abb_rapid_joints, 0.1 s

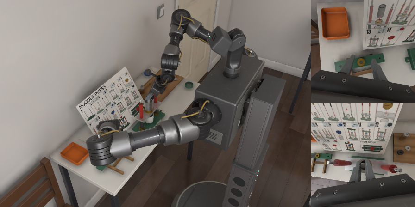R joints 110 3 -115 122 -65 -25 11, 490 -23 199, 49 15 -86, 29 -96 0, 12. L joints 92 55 -120 118 -39 -28 -59, 521 311 85, 45 -17 -88, -35 -94 0, 48. Torso joints 744. Base. Camera -260 1092 1322, 40 -64 -66, -85 -53 -1
T_ROB_R: MoveAbsJ [110.4,2.6,-114.6,122.5,-65.0,-25.5,10.7], vmax, fine, tool0;
T_ROB_R: g_MoveTo 12.3;
T_ROB_L: MoveAbsJ [92.4,55.2,-120.1,117.8,-39.5,-28.0,-59.3], vmax, fine, tool0;
T_ROB_L: g_MoveTo 47.9;
Set_torso [743.7];
Set_base [0.0,0.0,0.0];

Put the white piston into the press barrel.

T_ROB_R: MoveAbsJ [108.7,2.4,-115.5,122.0,-64.8,-27.1,10.4], vmax, fine, tool0;
T_ROB_R: g_MoveTo 25.4;
